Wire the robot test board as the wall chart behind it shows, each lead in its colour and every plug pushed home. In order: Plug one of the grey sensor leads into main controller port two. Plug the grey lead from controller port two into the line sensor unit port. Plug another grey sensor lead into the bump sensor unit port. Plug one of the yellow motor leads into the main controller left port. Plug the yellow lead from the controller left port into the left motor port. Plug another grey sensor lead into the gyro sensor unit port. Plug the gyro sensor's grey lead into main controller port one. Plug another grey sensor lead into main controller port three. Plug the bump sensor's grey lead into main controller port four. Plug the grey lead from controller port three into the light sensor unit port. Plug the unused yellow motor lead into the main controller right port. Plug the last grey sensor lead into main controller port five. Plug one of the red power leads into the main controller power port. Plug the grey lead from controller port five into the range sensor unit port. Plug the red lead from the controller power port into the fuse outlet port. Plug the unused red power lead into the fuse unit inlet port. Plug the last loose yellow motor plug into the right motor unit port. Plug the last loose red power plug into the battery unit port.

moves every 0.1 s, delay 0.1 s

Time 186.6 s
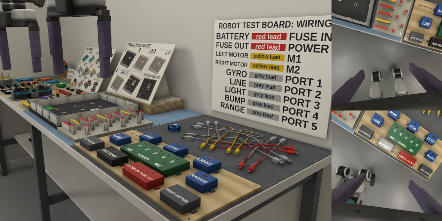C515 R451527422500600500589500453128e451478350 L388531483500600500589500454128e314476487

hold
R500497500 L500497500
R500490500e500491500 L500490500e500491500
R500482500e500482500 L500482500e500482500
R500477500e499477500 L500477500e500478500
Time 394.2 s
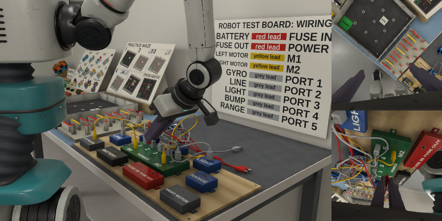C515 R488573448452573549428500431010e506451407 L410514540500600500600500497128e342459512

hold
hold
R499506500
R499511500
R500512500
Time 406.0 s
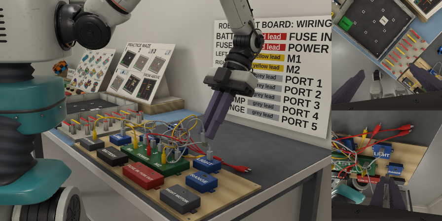C515 R523566427458584467562500422013e513451421 L410514540500600500600500497128e342459512

R499518477496500504500
R500515487497499502500
R501511495
R501506499
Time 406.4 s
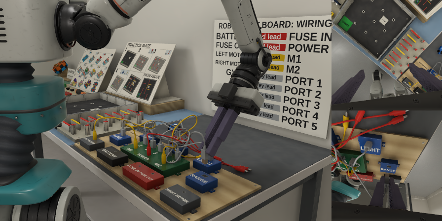C515 R522573417451578461562500422013e519457422 L410514540500600500600500497128e342459512

hold
hold
R500506500501500500500
R500512500
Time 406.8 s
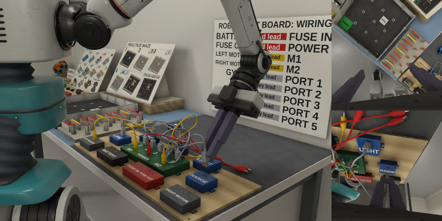C515 R523574417451578461563500422013e520458423 L410514540500600500600500497128e342459512

R500514500
R500512500
R500511500
R501510500
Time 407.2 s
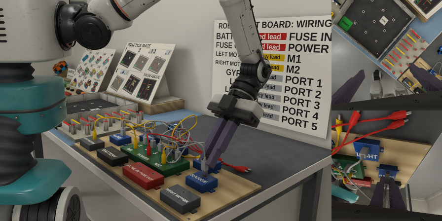C515 R523580417451578461563500422013e522462424 L410515540500600500600500497128e342459512

R500510500
R500512501
R500514500
R500516500
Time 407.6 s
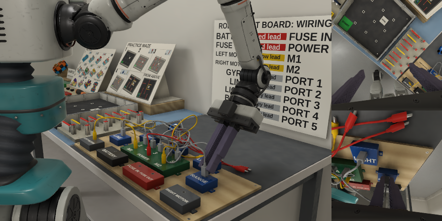C515 R523583417451578460563500422013e524465425 L410514540500600500600500497128e342459512

R500515500
hold
hold
R500509500
R500503501
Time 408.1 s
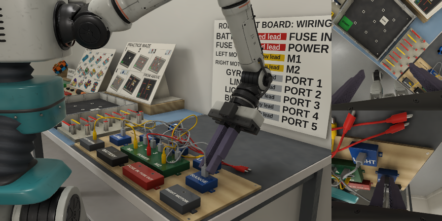C515 R523583417449576460562500422013e525467425 L410515540500600500600500497128e342459512

R500501501
R500499500
hold
hold
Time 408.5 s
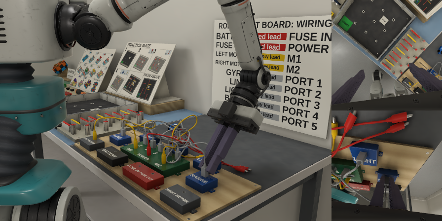C515 R523583417451578461562500422013e524465424 L410515540500600500600500497128e342459512

R500501501
R501502501500500500510
R501502501501500500508
hold
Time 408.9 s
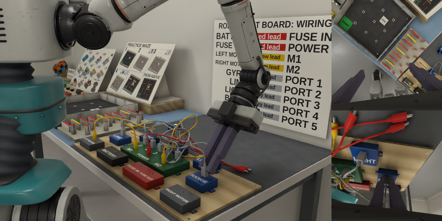C515 R523583417451578461563500422013e524465425 L410514540500600500600500497128e342459512

hold
hold
hold
hold
R502496502
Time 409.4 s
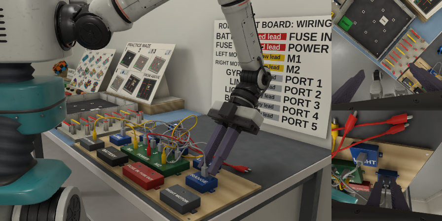C515 R523584417451578461563501422021e524466424 L410514540500600500600500497128e342459512

R506491505
R511481508
R514472511500501499500
R513466514500502496500
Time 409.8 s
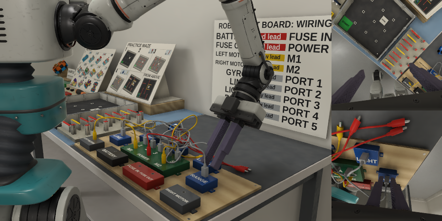C515 R526579419451578462563501422021e523464424 L410514540500600500600500497128e342459512

R510466514500503493500e483475499
R506474515501506488500
R504485518502509484500
R503494520503511481500
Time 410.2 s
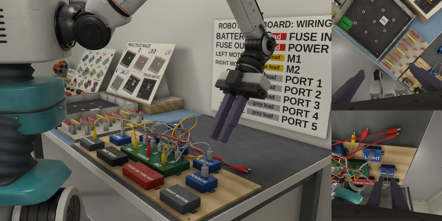C515 R530566426459584465558494419021e515453422 L410515540500600500600500497128e342459512

R504500522504512479500
R504502523506513478500
R503502522506514479500e479483495
R502501519506512482500e487502467
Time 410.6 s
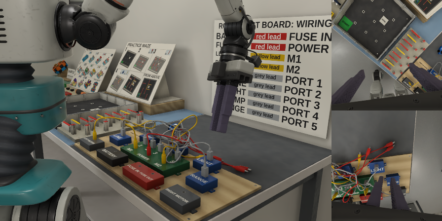C515 R532564435482595476539484409021e505442422 L410514540500600500600500497128e342459512

R503501517507510485500e494523441
R504501517508511485500e497535439
R505503519509512484500e498538450
R505506520509513483500e501532467
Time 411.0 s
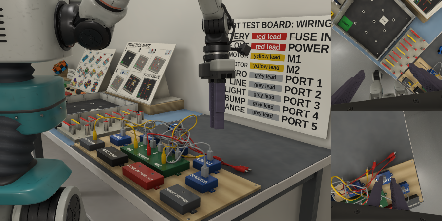C515 R533565443504599487518487403021e501449402 L410514540500600500600500497128e342459512

R504514518509511485500e506520487
R503521515508509489500e511512501
R501523510505505493500
R501521505503503496500
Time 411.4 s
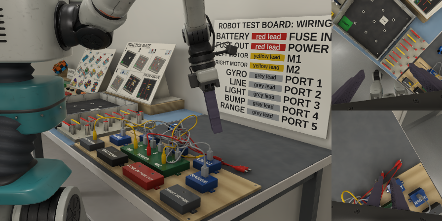C515 R535571451524597498500498400021e504460395 L410515540500600500600500497128e342459512

R501515501
R501508500
R500503500
hold
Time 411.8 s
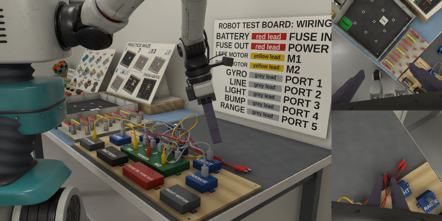C515 R535577452528596500497501400021e508463397 L410514540500600500600500497128e342459512

hold
R500501500500499500500
R500503500500497501500
R500507500500494502500
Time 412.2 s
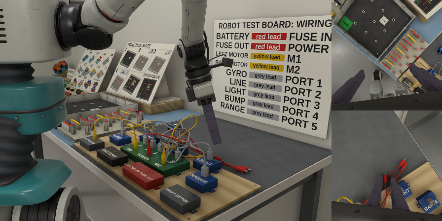C515 R535578453528596500498501400021e509463397 L410514540500600500600500497128e342459512

R499513500499491502500
R499519501499489502500
R500522501500492502500
R500521500500497501500
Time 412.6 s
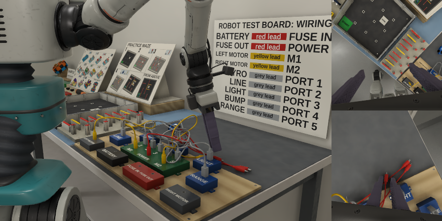C515 R535585453524597503512500401021e511465398 L410514540500600500600500497128e342459512

R499517500
R499512500
hold
R500501500
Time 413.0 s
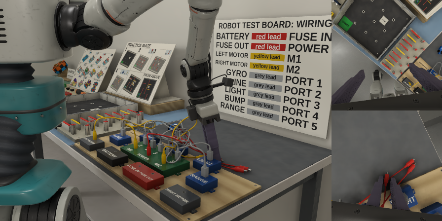C515 R534591453524597503513500401020e515469401 L410514540500600500600500497128e342459512

hold
R500500500500500500490
R500500500500500500490
R500500500500500500490
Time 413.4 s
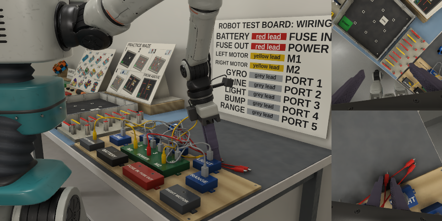C515 R534591453524597503513500401021e516470401 L410514540500600500600500497128e342459512

hold
R500500500500500500493
R500500500500500500494
R500500500500500500494
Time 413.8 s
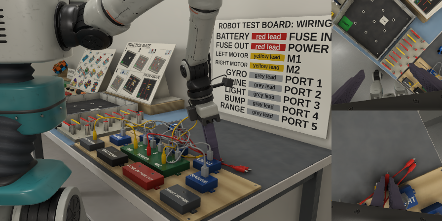C515 R534591453524597503513500401010e516470401 L410514540500600500600500497128e342459512

R501500500500500500495
hold
R500500500
hold
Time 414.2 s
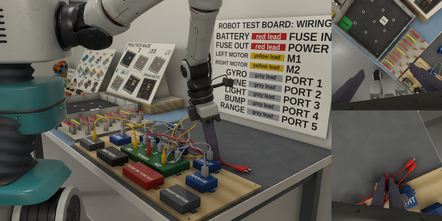C515 R534591453524597503513500401010e516469401 L410514540500600500600500497128e342459512

hold
hold
hold
R502497499500500501500
R505491497500500502500
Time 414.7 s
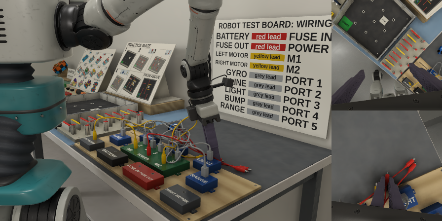C515 R534591453524597503513500401010e516469401 L410514540500600500600500497128e342459512

R510483494499500504500e489484496
R514477491499501506500
R516472487500501508500
R516470484500501510500e482489488
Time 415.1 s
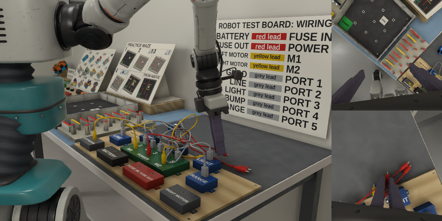C515 R538584450518598502513500401010e511463400 L410514540500600500600500497128e342459512

R513472480499502513500e487502484
R509476477499502516500
R504480475499502518500
R500483473499502518500
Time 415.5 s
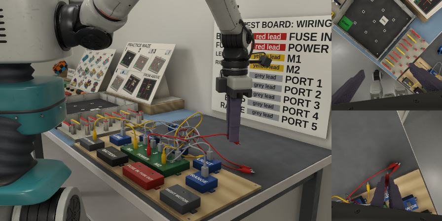C515 R544572442499600501510501400010e505462394 L410515540500600500600500497128e342459512

R495486473499501518500
R489487474498501518500
R483489476498502518500
R479491479498502517500
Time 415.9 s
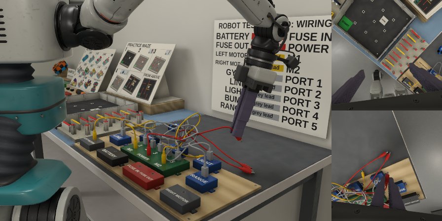C515 R542565431472596501506503400010e506466392 L410514540500600500600500497128e342459512

R475493481498502517500
R472495482498501516500
R469496484498501515500
R466497485498501515500
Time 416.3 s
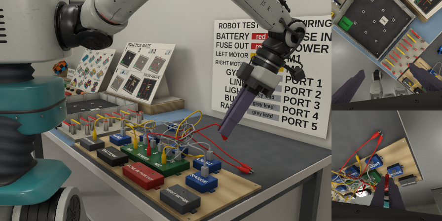C515 R531562423449586501503503400010e507468392 L410515540500600500600500497128e342459512

R464500488499501514500
R463503491499501513500
R462506494498501511500
R462509496498501510500
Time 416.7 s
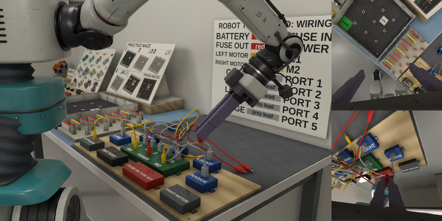C515 R516562418432574502500502400010e506469390 L410514540500600500600500497128e342459512

R463514500499501508500
R465518503500500507500
R468518504500500505500
R473516505500500503500
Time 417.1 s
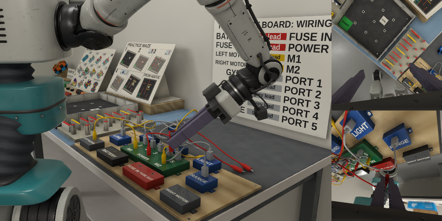C515 R500568418423564501498500400010e506471389 L410514540500600500600500497128e342459512

R481512503500500502500
R489507502
R495503501
R498501500
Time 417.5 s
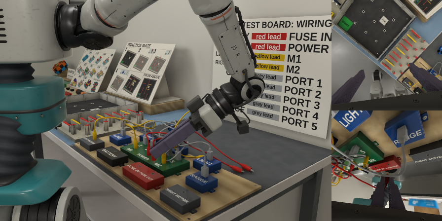C515 R491573419421561501498500400010e507473389 L410515540500600500600500497128e342459512

hold
hold
R500506500
R500513500
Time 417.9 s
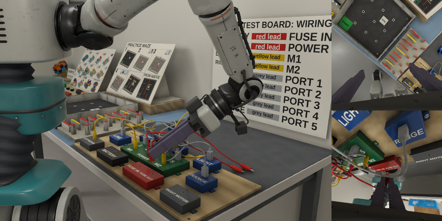C515 R490574419421562501498500400010e507473388 L410515540500600500600500497128e342459512

R501514500
R501512500
R500511500
R500510500
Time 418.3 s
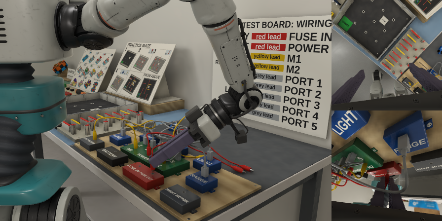C515 R491579420421561502498500400010e510477390 L410514540500600500600500497128e342459512

R500509500
R500510500
R500510500
R500510500
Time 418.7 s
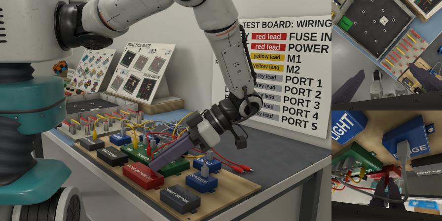C515 R490582419420560501498500400010e512479390 L410515540500600500600500497128e342459512

R500510500
R500511500e499506497
Re499505497
hold
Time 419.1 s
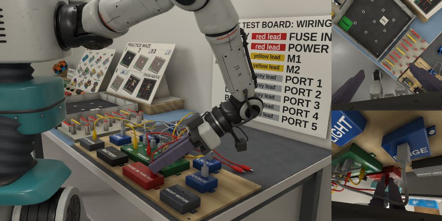C515 R490583419419559501498500400010e512481390 L410515540500600500600500497128e342459512

hold
hold
R500506500
R500503500
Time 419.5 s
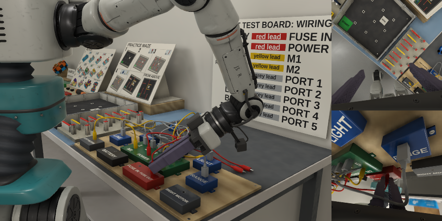C515 R490583419419559501498500400010e512481390 L410515540500600500600500497128e342459512

R500501500
R500499500
hold
hold
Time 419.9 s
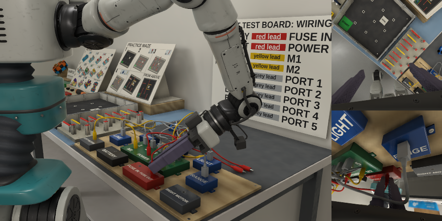C515 R490583419421561501498500400010e511480390 L410515540500600500600500497128e342459512

hold
R501500500
R501502500500500500511
hold
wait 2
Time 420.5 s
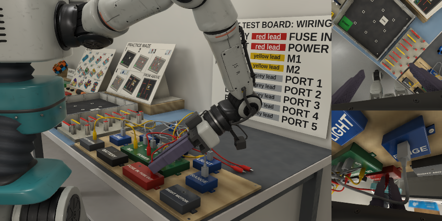C515 R490583419421561501498500400014e511480390 L410514540500600500600500497128e342459512

hold
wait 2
R505497500
R511491500
R519483499499497503500
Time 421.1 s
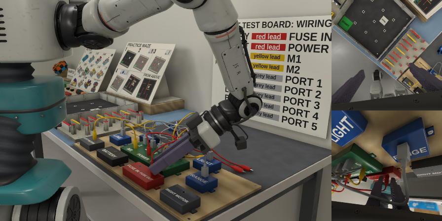C515 R491582420421562501498500400021e511480390 L410514540500600500600500497128e342459512

R526475499498494504500
R529466501496493503500
R527461502494492501500
R526465506492491496500
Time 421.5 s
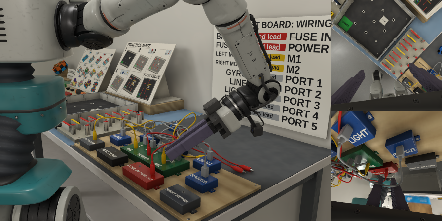C515 R502571419419559494505497400021e514477394 L410514540500600500600500497128e342459512

R527473511490491491500
R529487515488492487500
R530499517487493485500e511497520
R530504519488494484500
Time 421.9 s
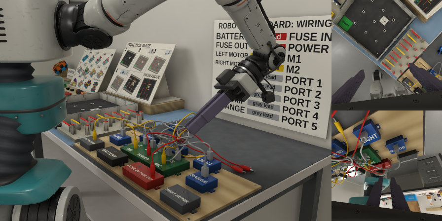C515 R514560424429566474517480403021e517470402 L410514540500600500600500497128e342459512

R529505519489495483500
R528505518490496481500
R526505517491498480500
R522504515495501479500
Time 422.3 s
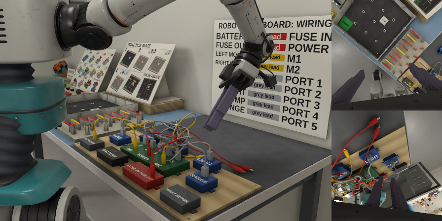C515 R527562432451576457516459410021e522470411 L410514540500600500600500497128e342459512

R518504511498503479500
R515503507501504479500
R513502504503504479500
R511502501506504479500e484486482
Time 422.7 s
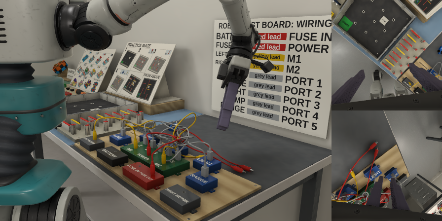C515 R535563437472584454501452412021e521467412 L410514540500600500600500497128e342459512

R509501500507504479500e481487479
R508501499508504480500
R508500498508504480500
R508499497508504480500
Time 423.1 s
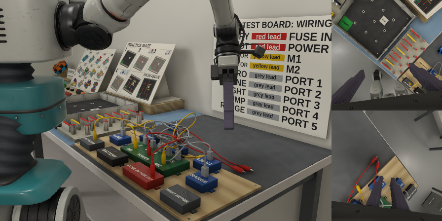C515 R540564438502593464479465409021e513461404 L410515540500600500600500497128e342459512

R507499496508503480500
R508504497508502480500
R509511498508502481500e492502489
R509523500507502483500e507514494
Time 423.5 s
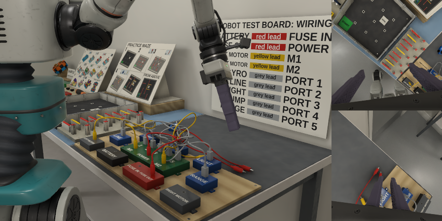C515 R544564436530592475467485407021e504456398 L410514540500600500600500497128e342459512

R508531501505501486500e519522500
R505527502502500492500
R503517501
R501507500500500499500
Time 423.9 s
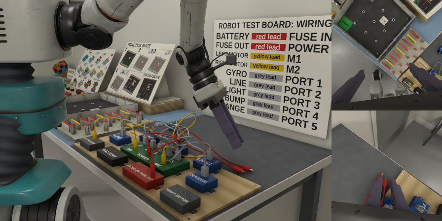C515 R547576436547586481464499407021e509463397 L410514540500600500600500497128e342459512

R500502500
hold
hold
R501503500
